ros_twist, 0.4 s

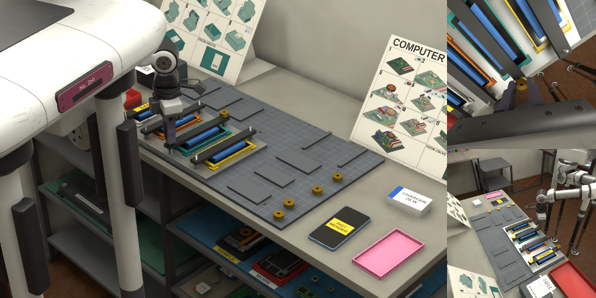R 565 42 925, 0 0 -100, -66 -75 0, 24. Base. Camera -774 -891 1929, 73 42 -54, 49 -87 -2

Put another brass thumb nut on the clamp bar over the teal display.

twist: {linear: {x: 0.000, y: 0.000, z: 0.000}, angular: {x: 0.00, y: 0.00, z: -1.91}}
gripper: {position: 0.015}
cmd_vel: {linear: {x: 0.000, y: 0.000}, angular: {z: 0.000}}
